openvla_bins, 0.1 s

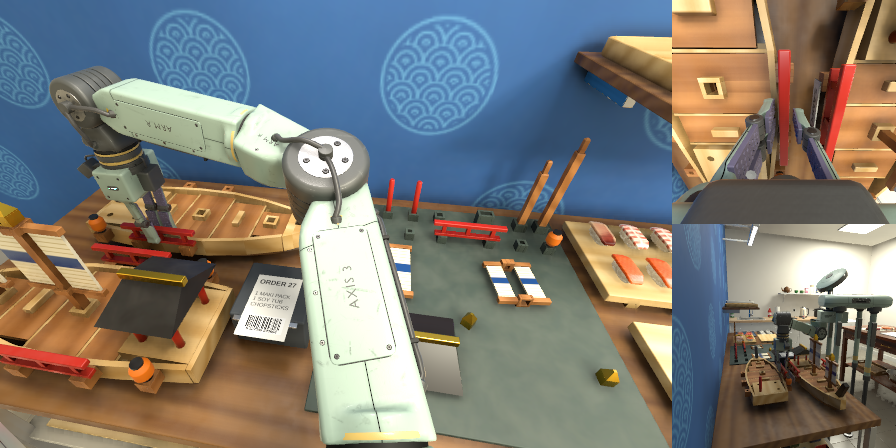R -339 9 608, 0 76 65, -16 64 -75, 23. Base. Head 29 40. Camera 498, 0 -76 -65

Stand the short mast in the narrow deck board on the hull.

128 127 127 128 128 128 48 128 128 128 128 128
